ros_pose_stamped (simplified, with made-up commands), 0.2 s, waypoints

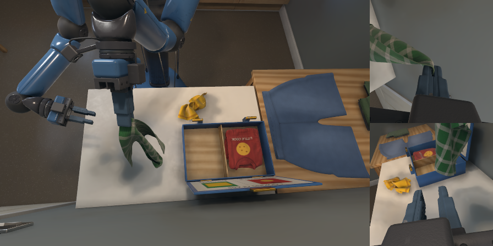R 498 -221 273, 20 95 -24, 98 -20 0, 22. L 615 -25 566, 77 0 -64, 61 -30 73, 2. Base. Camera 751 64 947, -31 9 -95, 6 100 7
right_pose: {position: {x: 0.4979, y: -0.2211, z: 0.2733}, orientation: {x: -0.612, y: -0.497, z: -0.477, w: 0.390}}
right_gripper: {position: 0.0219}
left_pose: {position: {x: 0.6150, y: -0.0252, z: 0.5657}, orientation: {x: 0.730, y: 0.535, z: 0.342, w: 0.252}}
left_gripper: {position: 0.0019}
base: {forward: 0.0000, left: 0.0000, turn_left: 0.000}

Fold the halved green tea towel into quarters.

right_pose: {position: {x: 0.4981, y: -0.2211, z: 0.2732}, orientation: {x: -0.611, y: -0.497, z: -0.476, w: 0.391}}
left_pose: {position: {x: 0.6229, y: -0.0258, z: 0.5636}, orientation: {x: 0.752, y: 0.516, z: 0.335, w: 0.236}}
left_gripper: {position: 0.0000}
base: {forward: 0.0000, left: -0.0002, turn_left: 0.000}
